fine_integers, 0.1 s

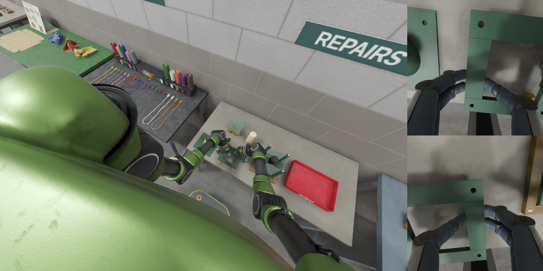R 516 -5 45, -1 -4 -100, 1 -100 4, 22, tips 0 -20 144, 12 20 146, -12 19 146. L 478 117 45, 0 3 -100, 1 -100 -3, 22, tips 0 20 144, 12 -19 146, -12 -20 146. Base. Camera 89 37 1018, 40 26 -88, 54 -84 0
51552,-467,4456,31042,202,-113,2214,0,-1972,14407,1152,1965,14569,-1152,1937,14571,47834,11721,4464,-31117,-172,72,2221,0,1986,14386,1151,-1936,14559,-1151,-1955,14572,0,0,0

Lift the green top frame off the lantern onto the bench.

51442,-460,2852,31078,175,-49,724,0,1676,12240,1151,-1025,13175,-1152,-1059,13178,47639,12024,2871,-31112,-180,25,726,0,-1625,12251,1151,953,13221,-1151,1041,13150,18,-12,-1
